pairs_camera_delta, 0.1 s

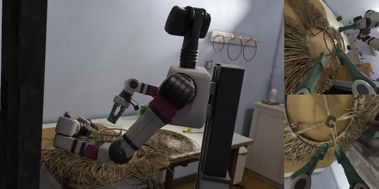R -152 130 1511, -49 87 -10, -40 -33 -86, 20. L -219 163 1298, 31 22 92, 45 -89 6, 28. Camera 1355, 11 -98 -19

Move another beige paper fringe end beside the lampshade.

R: position x=-17 y=+9 z=-11 rotation rx=+3.4 ry=-2.1 rz=+2.0 | L: rotation rx=+0.1 ry=+0.0 rz=+0.0
